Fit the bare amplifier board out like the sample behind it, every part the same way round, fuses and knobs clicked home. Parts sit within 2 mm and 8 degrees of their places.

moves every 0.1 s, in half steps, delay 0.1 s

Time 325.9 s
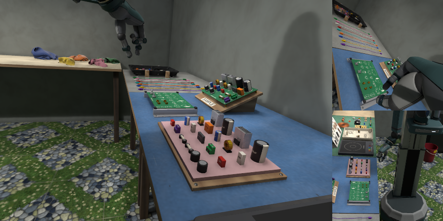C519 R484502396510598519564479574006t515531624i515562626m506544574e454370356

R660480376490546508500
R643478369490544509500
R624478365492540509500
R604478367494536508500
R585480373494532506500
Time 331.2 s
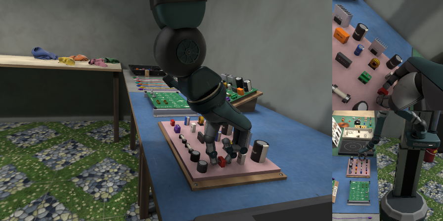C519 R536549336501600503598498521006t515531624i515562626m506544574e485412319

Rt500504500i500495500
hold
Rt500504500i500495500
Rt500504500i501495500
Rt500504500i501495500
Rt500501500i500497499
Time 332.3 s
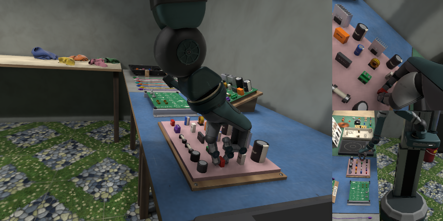C519 R536549336501600503598498521000t515536624i516556626m506544571e485412319

R500488500m500500497
R498476501
R498460501m500500497
R500448500
R500444500
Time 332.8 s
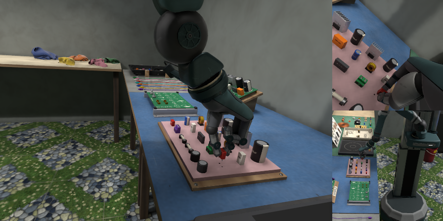C519 R536541336501600503598498521000t515536624i516556626m506544566e481405318

R500454500
R501470502
R501486502498498501500
hold
R502498499
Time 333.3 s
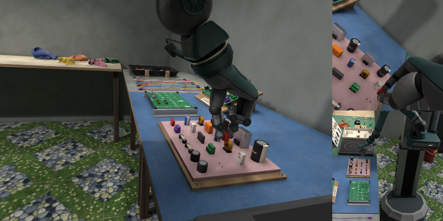C519 R536534337501600502597498522000t515536624i516555626m506544566e477400317

hold
hold
B502500500
B508500500
B518500500
B528500499
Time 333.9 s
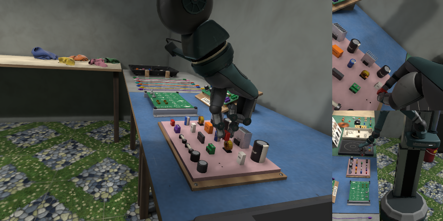C519 R536534337501600503597498522000t515536624i516555626m506544566e477400318

B537500499
B545500499
B552500499
B559500499
B564500499
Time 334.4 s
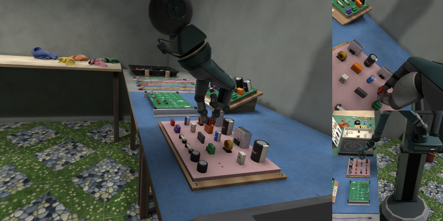C519 R531534357501600503597498522000t515536624i516555626m506544566e472400338

B568500499
B570500499
B571500499
B571500500
B570500500
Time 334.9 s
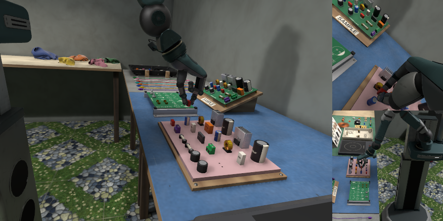C519 R523534392501600502598498522000t515536624i516555626m506544566e463400372

B567500500
R499500498 B563500499
B557500499
B550500500
B543500500
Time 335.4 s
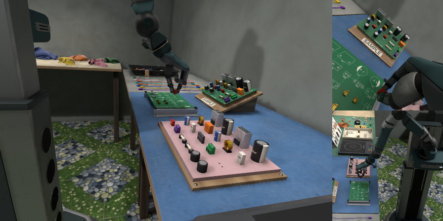C519 R514534425501600502598498522000t515536624i516555626m506544566e455400406

B535500500
B526500500
B516500500
hold
hold
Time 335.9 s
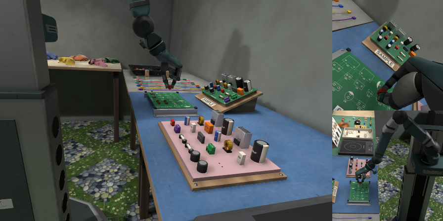C519 R510534442501600502598498522000t515536624i516555626m506544566e451400422

hold
hold
hold
R494500502501500497500 B500500500
R487500504501498496500
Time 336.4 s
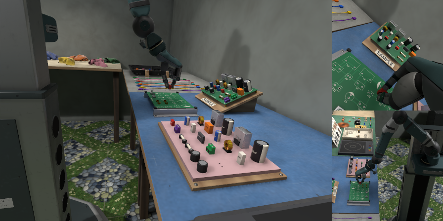C519 R510534441501600502598498522000t515536624i516555626m506544566e451400422

R478508509502496493500
R474518511502496493500
R480532509503498495500
R490538503
R498532501
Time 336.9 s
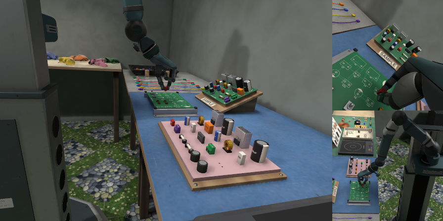C519 R506537443506600504597493524000t515536624i516555626m506544566e452402424

R500520500
R498512501
R500506500
hold
hold
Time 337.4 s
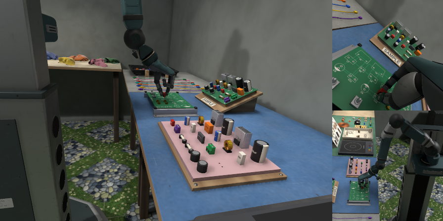C519 R505543443506600504597493524000t515536624i516555626m506544566e456407425

hold
R497506499
R497510497499500503500
hold
hold
hold
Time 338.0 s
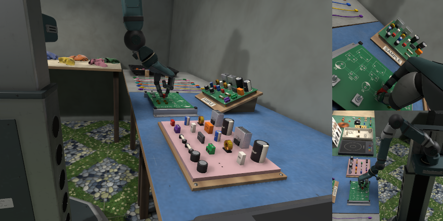C519 R505544443505600504597494524000t515536624i516555626m506544566e456407425

R500502500
R500504500501500502500
R500504500
hold
R500504500500500500500
R500504500
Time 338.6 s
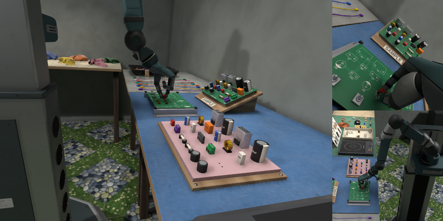C519 R505545443504600504597495523000t515536624i516555626m506544566e456408425

hold
hold
R500502500
R500504500
R500504500
R500504500t501505499i501494498
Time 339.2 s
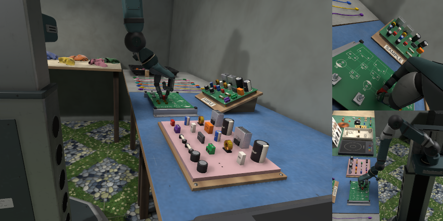C519 R505546443504600504597495523000t515536624i516555626m506544566e457409425

Rt500502500i500498500
Rt500499500i500501500
Rt500497500i500503500
Rt500495499i499505499
Rt500494500i499507499m500499503
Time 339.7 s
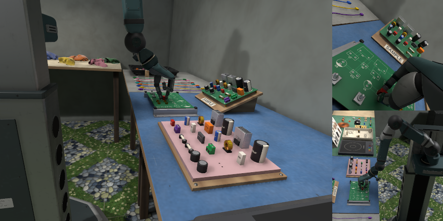C519 R505546443504600504597495523001t515534625i516557626m506544566e457409425

Rt500498500i499505499m500498504
Rt500501500i500502500m500498504
R500498500t500502500m500499503
R500492500m500500502
R500482500t500499500i500501500m500500502
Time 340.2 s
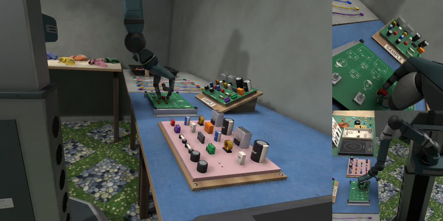C519 R505546443504600504597495523005t515532624i516562626m506542571e457409425

R500466500t500499500
R501454497m500501502
R515456493499502503500
R526466489499504504500
R529480491499504504500i500499500m500501501
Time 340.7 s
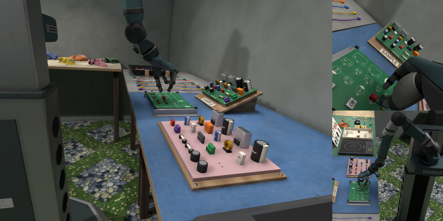C519 R506537442504600503597495523007t515531624i516563626m507542573e452402424

R523492493499502504500
R513500494499502503500
hold
hold
hold
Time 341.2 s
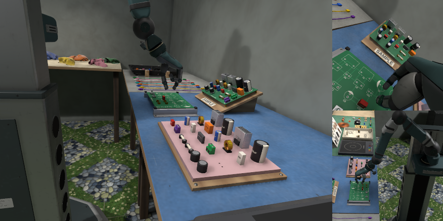C519 R511535441501600503598498521007t515531624i516563626m507543574e452401422

B497500500
B489500500
B476500500
B463500500
B452500500
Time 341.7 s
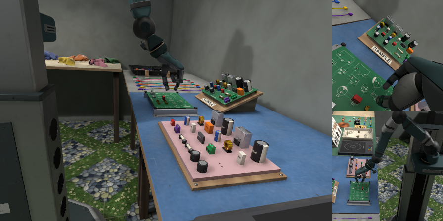C519 R512535434501600502598498521007t515531624i516563626m507543574e453401417

B445500501
B438500501
B435500501
B434500501
B436500501
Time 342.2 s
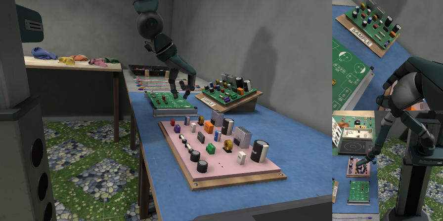C519 R520535404501600503598498521007t515531624i516563626m507543574e460401389

B440500500
B448500500
B457500500
B468500500
B481500500
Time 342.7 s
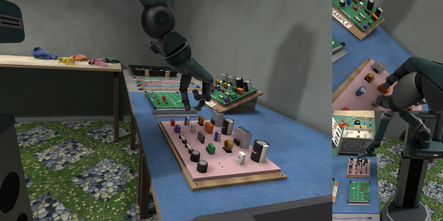C519 R527535376501600503598498521007t515531624i516563626m507543574e468401357

hold
hold
R499500503
hold
hold
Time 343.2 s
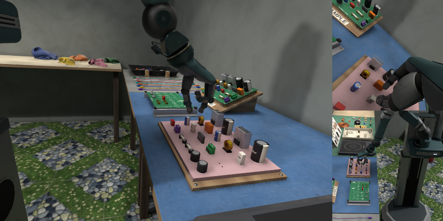C519 R527535374501600503598498521007t515531624i516563626m507543574e468401356

hold
hold
hold
R500506500
R498514501
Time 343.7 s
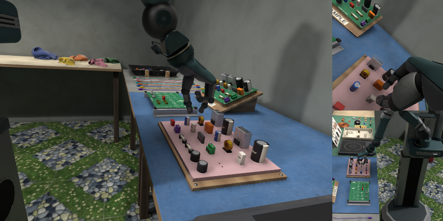C519 R527535374501600503598498521007t515531624i516563626m507543574e468401356

R498526501
R501534502
R501540502
R500538500
R497530499
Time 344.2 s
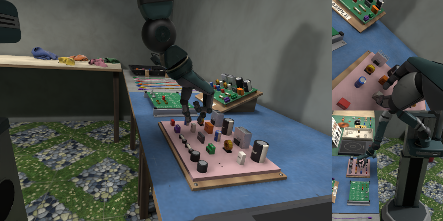C519 R527544375501600503598498521007t515531624i516563626m507543574e473408357

R500518500
R500508500
hold
R500500500
hold
Rt500504500i500494500
hold
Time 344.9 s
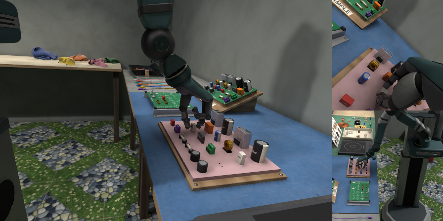C519 R527547375501600503598498521007t515531624i516563626m507543574e475410357

Rt500504500i500494500
Rt500504500i501494500
Rt500501500i500498499
Rt500503499i501495498
Rt500506498i501493497m500500497
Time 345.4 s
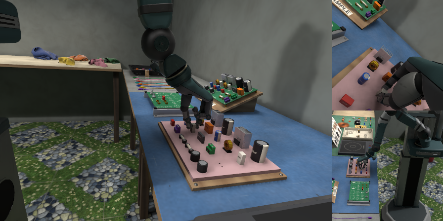C519 R527547375501600503598498521001t515534625i516557626m507543574e475410357

Rt501507498
Rt501507498i501493498m500500497
R500492500m500500497
R500482500m500500497
R500466500m500500497
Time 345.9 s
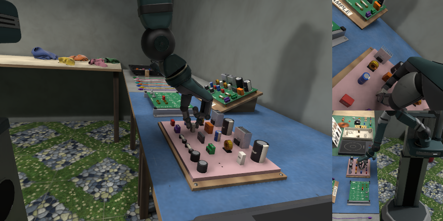C519 R527546375501600503598498521000t515535624i516556626m507544570e474409357

R498454501
R500448500m500500497
R500448500
R500460500
R500476500m500501498
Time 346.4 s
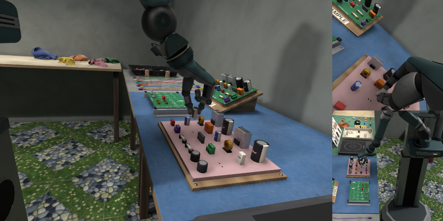C519 R527535375501600503598498521000t515535624i516556626m507544566e468401356

hold
hold
hold
B503500500
B511500500
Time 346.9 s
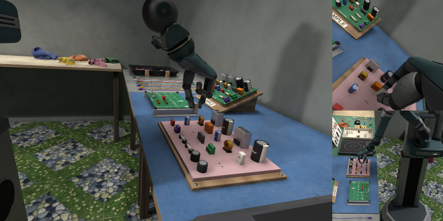C519 R527532375501600503598498521000t515535624i516556626m507545564e466398356

R499500503 B523500500
B535500500
B546500500
B555500500
B561500500
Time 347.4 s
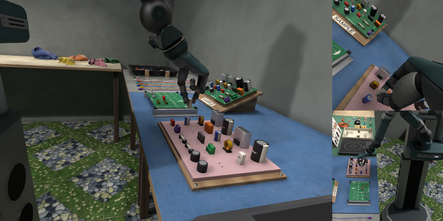C519 R523532388501600503598498521000t515535624i516556626m507545564e463398369

B565500500
B567500500
B566500500
B563500500
B558500500
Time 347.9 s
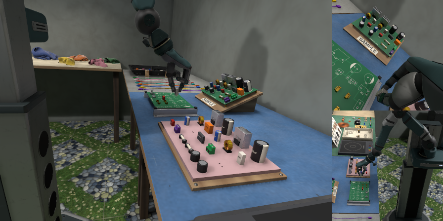C519 R514532424501600503598498521000t515535624i516556626m507545564e453398408

R499500498500500500500 B550500500
B541500500
B529500500
B516500500
R501498497
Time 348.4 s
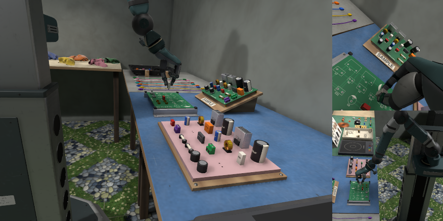C519 R509532446501600502598498521000t515535624i516556626m507545564e448398427

hold
hold
hold
R506500498
R513502494
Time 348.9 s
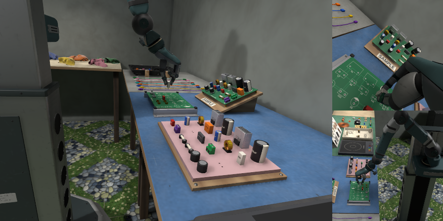C519 R509532446501600503598498521000t515535624i516556626m507545564e449398426

R520512491499502503500
R523524493
R517536494
R505542496
R499534498
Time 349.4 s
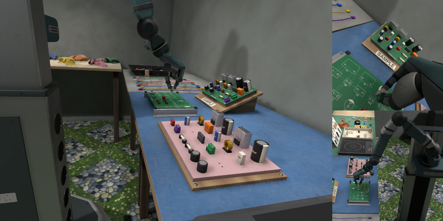C519 R514536444500600502598500520000t515535624i516556626m507545564e452403426

R500520500
R500512500
hold
R500502500
hold
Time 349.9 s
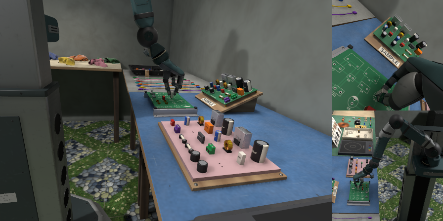C519 R514542444500600502598499520000t515535624i516556626m507545564e455407427

hold
R499502498
R501504497
R501506497
R500504500
R500504500
hold
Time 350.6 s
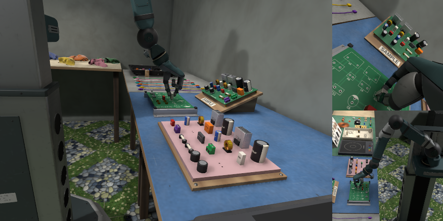C519 R514543444500600502598499520000t515535624i516556626m507545564e456408427

R500502500
hold
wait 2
R500502500
hold
R500504500
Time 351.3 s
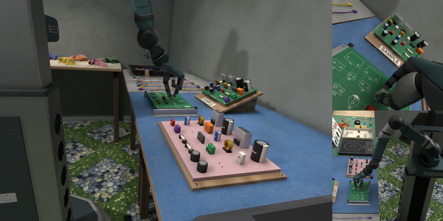C519 R514544444500600502598499520000t515535624i516556626m507545564e456409427

R500504500t502505499i501495499
Rt500502500i500498500
Rt500499500i500501500
Rt500497500i500503500
Rt500496499i500504499
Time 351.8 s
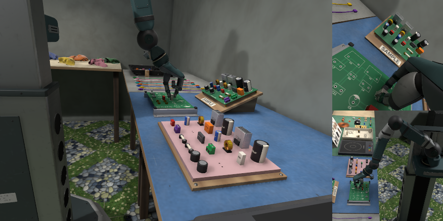C519 R514544444500600502598499520001t515534625i516556626m507545564e457409427

Rt500496500
Rt500499500i499504500m500500502
Rm500501504
Rm500499507
R500494500m500500504
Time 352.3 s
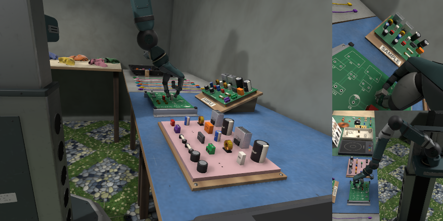C519 R514544444500600502598499520007t515531624i515561626m507545566e457409427

R500486500
R500472500m499500502
R502462499t500499500i500502500
R508464506
R514470510501500497500m500500502
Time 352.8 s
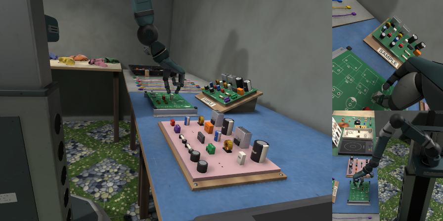C519 R514538444500600502598499520008t515531624i515563626m506544572e453404426

R516482511
R514494510
Rm500499501
R503500503500500500500
hold
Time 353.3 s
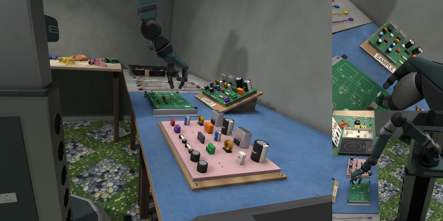C519 R517535446501600503598498520009t515530624i515564626m506544574e453403427

hold
hold
B495500500
B486500500
B476500500
B466500500
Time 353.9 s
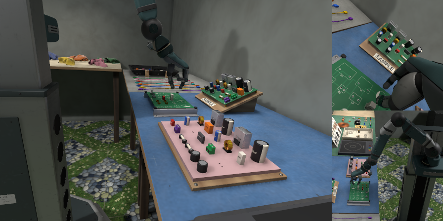C519 R518535445501600502598498520008t515530624i515564626m506543574e453403425

R499500498 B457500499
B449500499
B443500499
B437500500
B433500500
